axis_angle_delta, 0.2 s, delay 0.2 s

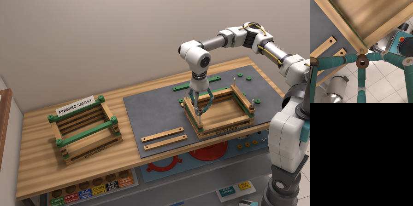R 436 -3 187, 0 0 -100, -98 18 0, 18, tips 0 -14 199, 15 8 199, -13 8 199. Base. Camera -151 801 1144, 55 -50 -66, -74 -67 -11

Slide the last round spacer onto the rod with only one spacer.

position: 0.1 0.0 -3.1; rotation: -0.81 0.59 0.00 0.4; gripper: 0.3; thumb: 0.0 0.7 -0.2; index: -1.2 -0.6 -0.4; middle: 1.0 -0.4 -0.3
base: 0.0 0.0 0.0
